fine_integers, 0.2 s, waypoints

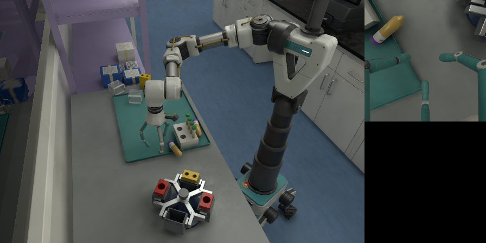R 607 -245 155, 2 1 -100, 98 19 3, 60, tips 0 -37 199, 32 18 199, -31 19 199. Base. Camera 1092 459 1054, -50 -56 -66, -75 66 1
60653,-24476,15470,19957,24093,342,6049,0,-3688,19944,3166,1822,19916,-3149,1853,19901,0,0,0

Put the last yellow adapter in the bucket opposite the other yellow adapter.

57172,-30132,15148,21426,22863,329,6105,0,-3709,19947,3178,1823,19921,-3181,1860,19905,-2,-2,-1
